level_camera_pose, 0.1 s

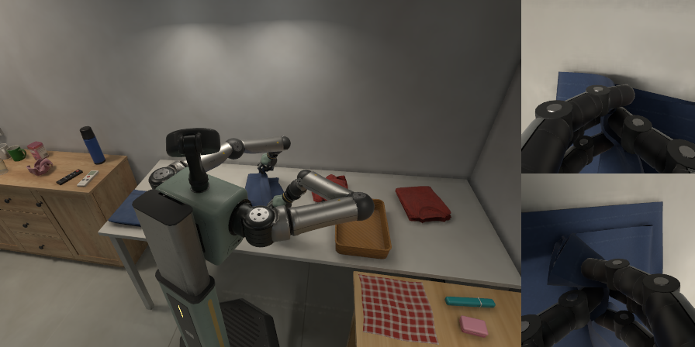R -25 1019 1068, -59 80 11, -80 -60 11, 1, tips 0 -13 142, 23 -11 141, 0 6 148, -23 -7 143. L -51 1029 1476, -36 86 35, 91 40 -6, 1, tips 0 9 143, 23 10 141, 0 -10 148, -23 0 144. Base. Camera 1108, -4 58 81, 100 7 0
R494755517441580511420440511001t500500500i500500500m500500500r500500500 L487757619464586535591540494001t500500500i500500500m500500500r500500500 B500500500

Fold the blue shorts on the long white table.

R497759515435575513426434512000t500515492i500499500m500482491r500496498 L489761619465585538591540494000t500482490i500501499m500519492r500507497
